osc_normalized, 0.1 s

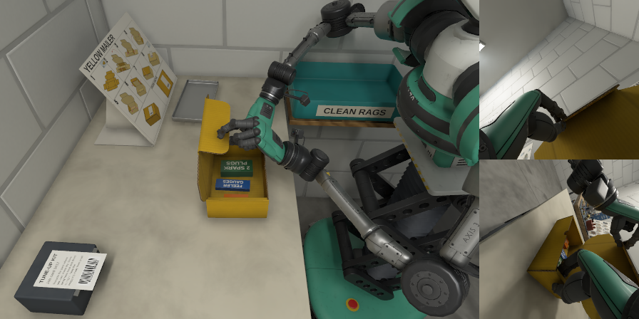R 491 -83 56, 50 -1 -87, 3 100 1, 4, tips 14 37 124, 23 55 125, 6 57 125, -10 43 56, -22 41 51. L 546 73 208, 98 1 -19, -19 -1 -98, 0, tips 15 -41 124, 23 -55 127, 8 -56 124, -10 -43 56, -22 -42 51. Base. Camera 493 627 670, 2 -72 -69, -100 -4 2

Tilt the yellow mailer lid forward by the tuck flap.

[0.000, 0.000, 0.000, 0.000, 0.000, 0.000, 1.00, 0.000, 0.000, 0.000, 0.000, 0.000, 0.000, 0.000, 0.000, 0.000, 0.000, 0.000, 0.000, 0.000, 0.000, 0.000, 0.011, 0.002, 0.080, -0.002, 0.149, -0.011, 1.00, 0.000, 0.000, 0.000, 0.000, 0.000, 0.000, 0.000, 0.000, 0.000, 0.000, 0.000, 0.000, 0.000, 0.000, 0.000, 0.000, 0.000, 0.000]
